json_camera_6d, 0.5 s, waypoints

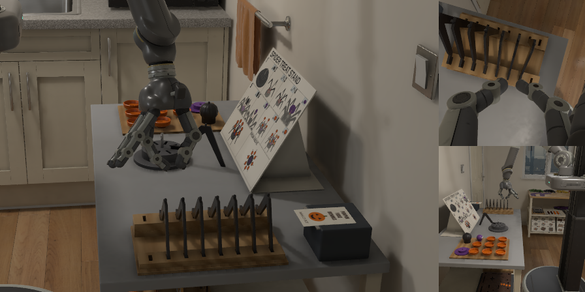R -101 30 1567, 12 99 1, -92 11 -37, 12, tips 0 -19 176, 30 123 159, 0 17 178, -30 122 159. Base. Camera 781, 3 -93 -37
{"arm": {"position": [-0.101, 0.030, 1.567], "rotation": [0.372, -0.036, -0.928, -0.921, 0.112, -0.374], "gripper": 0.012, "thumb": [0.000, -0.019, 0.176], "index": [0.030, 0.123, 0.159], "middle": [0.000, 0.017, 0.178], "ring": [-0.030, 0.122, 0.159]}, "base": [0.000, 0.000, 0.000]}

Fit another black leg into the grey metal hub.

{"arm": {"position": [-0.113, 0.073, 1.492], "rotation": [0.185, -0.021, -0.982, -0.982, 0.042, -0.186], "gripper": 0.012, "thumb": [0.000, -0.018, 0.176], "index": [0.030, 0.125, 0.157], "middle": [0.000, 0.016, 0.178], "ring": [-0.030, 0.125, 0.156]}, "base": [0.000, 0.000, 0.000]}
